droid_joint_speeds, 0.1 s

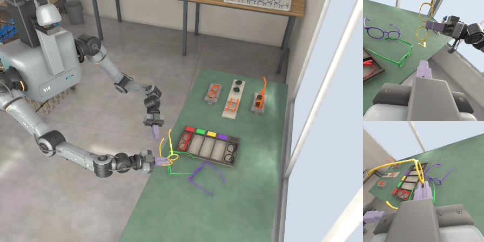R joints 53 -1 -20 45 -48 -10 35, 750 65 158, 51 80 -30, 74 -59 -32, 4. L joints 9 23 0 105 -51 -17 54, 588 169 123, 71 -64 -31, -56 -77 31, 0. Torso joints 371. Base. Camera 1347 -588 1262, -45 57 -69, 78 63 2

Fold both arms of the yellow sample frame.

[0.00, 0.00, 0.00, 0.00, 0.00, 0.00, 0.00, 1.00, 0.00, 0.00, 0.00, 0.00, 0.00, 0.00, 0.00, 1.00, 0.000, 0.000, 0.000, -0.33]
